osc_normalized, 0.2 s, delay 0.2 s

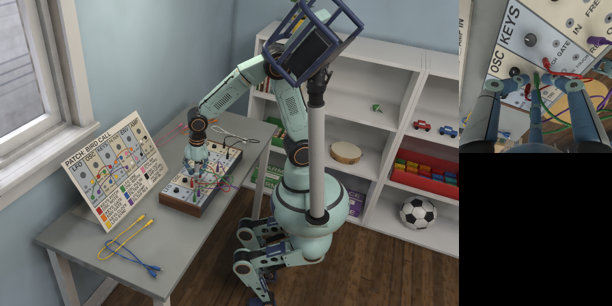R 365 89 840, 0 0 -100, -96 28 0, 25, tips 0 -20 146, 17 10 147, -18 12 147. Base. Camera 155 1247 1787, 6 -81 -58, -99 -12 7

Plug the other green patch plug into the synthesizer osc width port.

[-0.004, 0.004, -0.003, 0.000, 0.000, 0.000, 0.88, 0.000, 0.025, -0.004, -0.022, -0.013, 0.001, 0.015, -0.008, 0.004, 0.000, 0.000, 0.000]
